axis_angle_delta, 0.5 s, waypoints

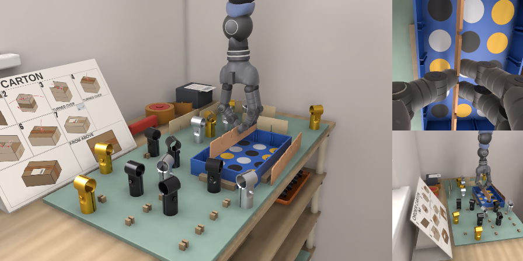R 165 -773 110, 3 9 -100, -11 99 8, 0, tips 0 -10 175, 15 9 177, -15 9 177. Base. Camera 949 -264 470, -70 -60 -38, -65 76 -1

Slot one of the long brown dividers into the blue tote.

position: -0.4 0.0 -0.8; rotation: -0.60 0.80 -0.07 0.3; thumb: 0.0 2.3 -1.2; index: 0.0 -1.8 -0.8; middle: 0.0 -1.9 -0.9
base: 0.0 0.0 0.0
